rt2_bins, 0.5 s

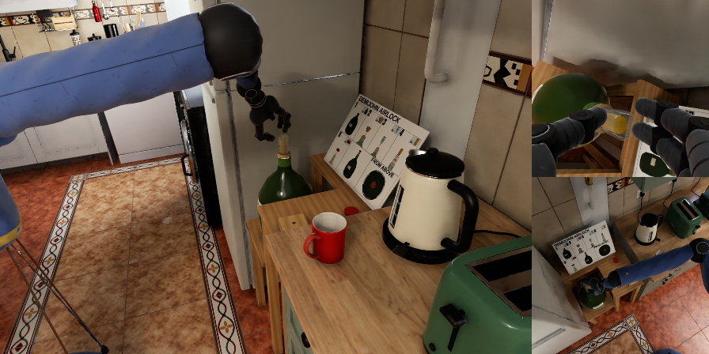R 982 -192 201, 56 18 -81, 82 -22 53, 30, tips 0 -27 177, 15 26 178, -15 25 178. Base. Camera 143 -1080 716, 57 65 -50, 73 -68 -6

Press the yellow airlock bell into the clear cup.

0 134 121 141 107 192 144 205 128 128 128 128 128 128 128 128 128 128 128 128
